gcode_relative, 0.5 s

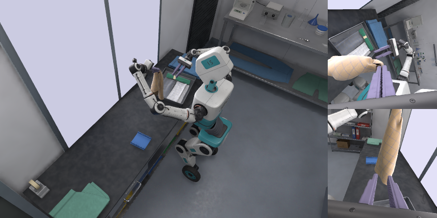R 422 -47 295, 7 91 -41, 100 -7 0, 27. L 453 171 484, -13 -82 -55, -17 -53 83, 2. Base. Camera -290 1231 1639, 33 -53 -78, -81 -58 6

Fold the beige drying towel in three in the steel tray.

T2 G91 G1 X0.4 Y4.1 Z-7.2 A3.2 B15.9 C11.2 S0.0
